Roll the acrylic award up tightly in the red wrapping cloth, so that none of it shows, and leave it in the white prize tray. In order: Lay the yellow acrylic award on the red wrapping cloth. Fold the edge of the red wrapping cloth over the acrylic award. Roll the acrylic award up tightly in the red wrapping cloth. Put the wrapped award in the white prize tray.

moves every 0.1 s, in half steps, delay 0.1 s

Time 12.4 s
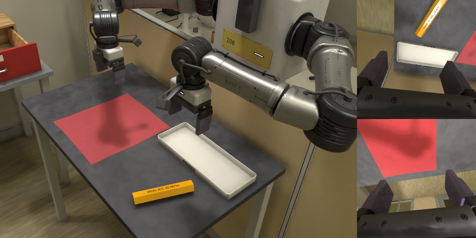C537 R447654510500600500565500424094e436619590 L510640433500600500435500576094e580605393

hold
B499500504
B497500515
B494500530
B491500545
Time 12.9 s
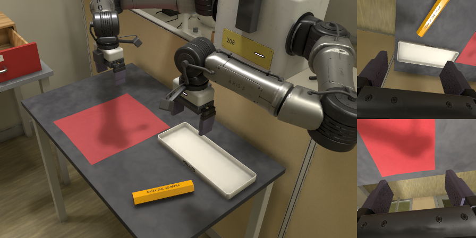C537 R449654505500600500568500427094e435619585 L514640431500600500432500573094e587605394

B489500557
B487501567
B485502574
B484503577
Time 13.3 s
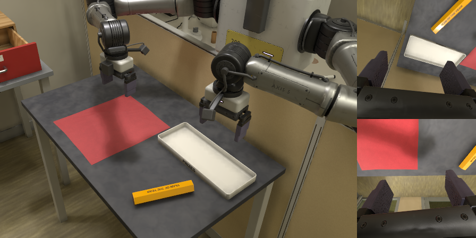C537 R460654486500600500580500440094e432619562 L538640426500600500420500560094e616605402

B485503576
B486504572
B488504566
B490504556
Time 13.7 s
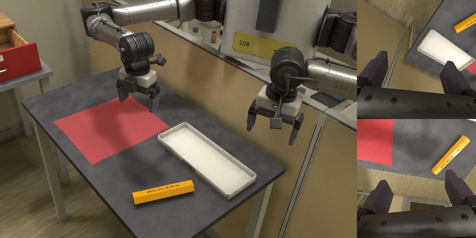C537 R479654467500600500591500458094e435619536 L567640424500600500409500542094e648605417

B493504543
B495503528
B498501513
hold
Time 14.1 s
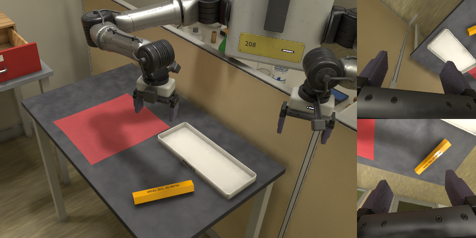C537 R488654459500600500594500467094e439619524 L581640424500600500406500533094e661605425

hold
hold
hold
hold
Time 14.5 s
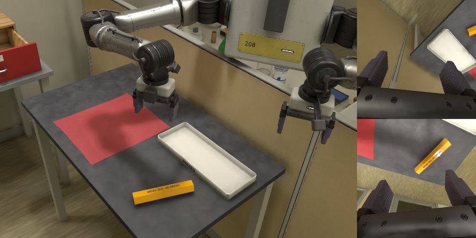C537 R488654459500600500594500467094e438619524 L580640424500600500406500533094e661605425

hold
R503520490500512500474
R506544481500524500500
R511570471500538500500
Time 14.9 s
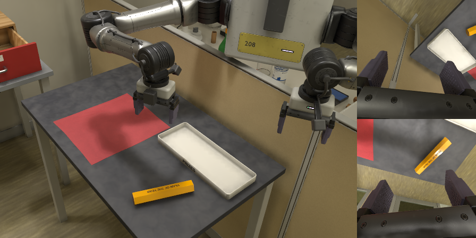C537 R488660457500600500590500456087e439621522 L580640424500600500406500533094e661605425

R512582464500546500500
R514588460500548500500
R514590460500550500500
R514590460498550500500
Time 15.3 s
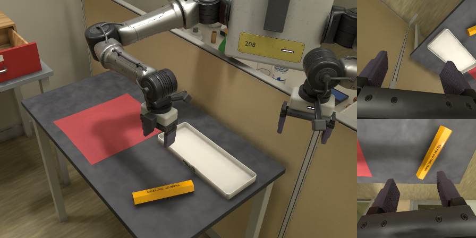C537 R491678449500600501569500428068e444630516 L580640424500600500406500533094e661605425

R512588460498550500500
R512586460500550500500e529542471
R512584462500548500500e531540470
R511570469498538500500
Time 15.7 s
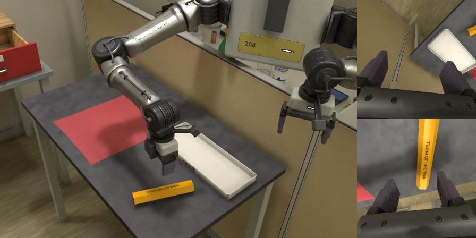C537 R493694442500600501544501410068e450639510 L580640424500600500406500533094e661605425

R507552477498528500500
R505528487498516500500
hold
hold
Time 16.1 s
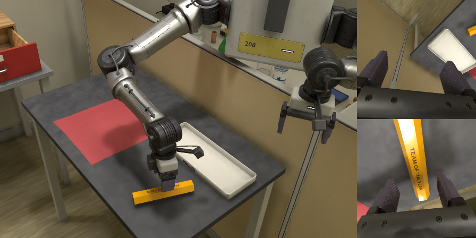C537 R495701439500600500532500405068e453643508 L580640424500600500406500533094e661605425

hold
hold
R500520500
R500542500502500500500
R500558500
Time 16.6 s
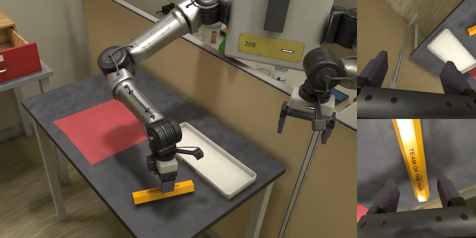C537 R495706439500600500532500405068e454645508 L580640424500600500406500533094e661605425

R500558500
R498550500
R500538500500500500460
R500522500500500502460
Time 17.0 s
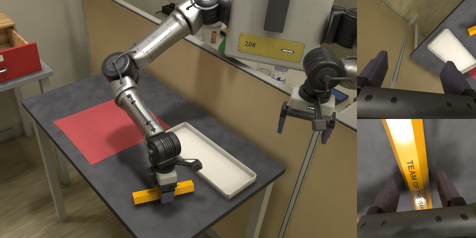C537 R495716439500600501532501405068e457650508 L580640424500600500406500533094e661605425

R500512500500500502460
R500506500500500500500
R500502500500500500460
R500500500
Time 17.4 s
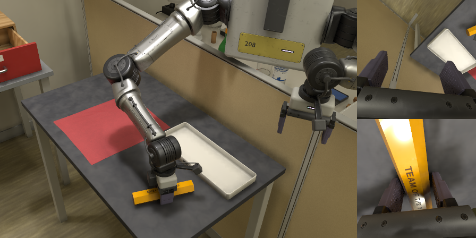C537 R495717439499600501532501405041e457651508 L580640424500600500406500533094e661605425

hold
hold
hold
R500472500e490482499
R498442504500498500500e480468504
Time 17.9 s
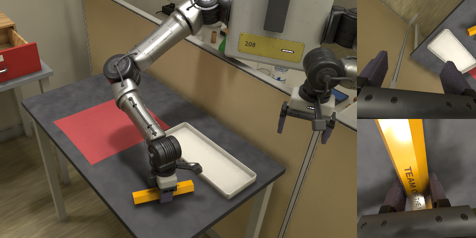C537 R495717439499600501532501405041e457650508 L580640424500600500406500533094e661605425

R486418518498488500500e466458518
R474418539500474498500e456456539
R461442567500460498500e448458560
R453470586502448500500
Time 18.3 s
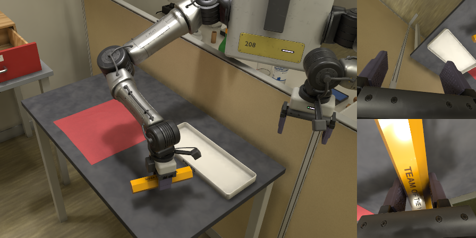C537 R491701444500600500543500410041e448641515 L580640424500600500406500533094e661605425

R450492592502444500500
R450498592502442500500
R448500592500442500500
R448500592500444500500
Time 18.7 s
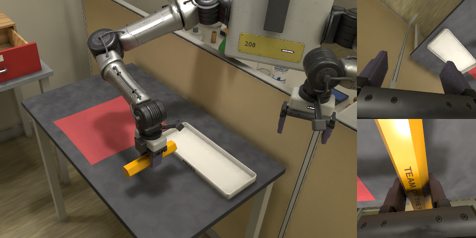C537 R480700465500600500579500438041e439635534 L580640424500600500406500533094e661605425

R448500592500444500500
R450500592502444500500
R448500592502442500500
R448500592500442500500
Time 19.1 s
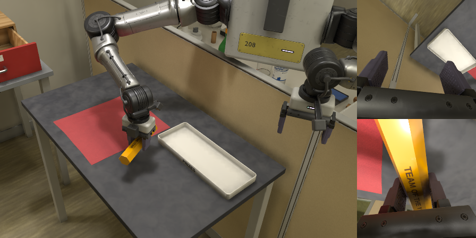C537 R470700482500600500595500469041e435627553 L580640424500600500406500533094e661605425

R448500590500442500500
R448498590500444500500
R448498592502444500500
R448498592502444500500
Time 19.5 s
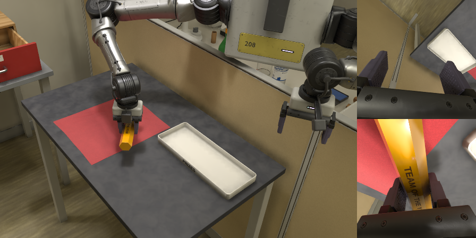C537 R459700500500600500600500509041e435617572 L580640424500600500406500533094e661605425

R450500592502444500500
R450502590500444500500
R451514586500446500500
R456530575500452500500
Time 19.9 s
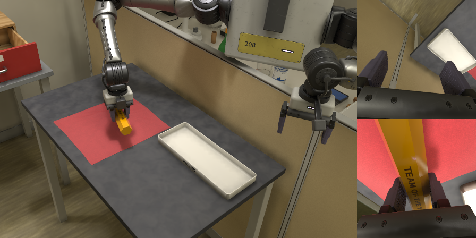C537 R449700519500600500588500547041e438607586 L580640424500600500406500533094e661605425

R471544550500468500500
R485550526500484500500
R497534506500494500500
R500512502
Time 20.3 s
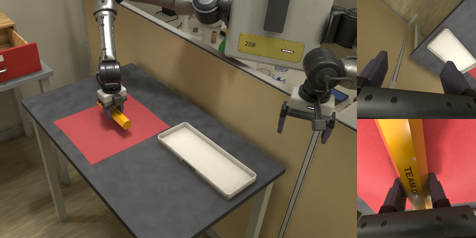C537 R443710528500600500577500564041e438607586 L580640424500600500406500533094e661605425

hold
hold
R498508498
R500520498
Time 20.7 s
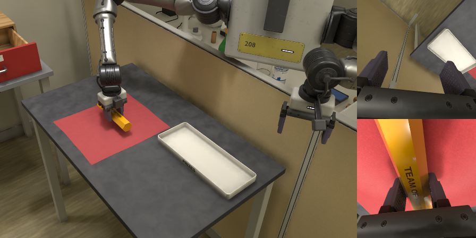C537 R443711528500600500577500564041e438607586 L580640424500600500406500533094e661605425

R500526498500498500500
R500524498500498500517
R498518500
hold
